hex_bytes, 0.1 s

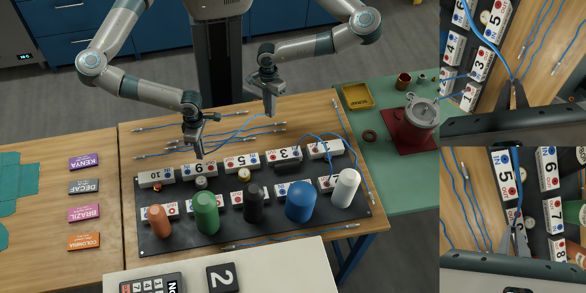R -142 1418 878, 5 99 -15, -22 -14 -97, 11. L 127 1411 1056, 6 97 -25, -68 22 70, 12. Base. Camera 2326, -4 84 54, 100 5 0

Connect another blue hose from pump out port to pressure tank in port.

91C82D81A7F78A7874FFF83279D7E580A8AA763FF5800800800
